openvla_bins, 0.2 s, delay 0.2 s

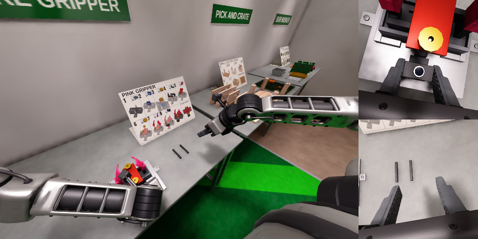R 110 47 510, -41 39 82, 70 -44 56, 54. L -141 277 446, -33 44 84, 77 -39 51, 41. Base. Camera 525, 0 -79 -61

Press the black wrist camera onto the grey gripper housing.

128 128 128 128 128 128 126 128 126 126 128 128 128 72 128 128 128
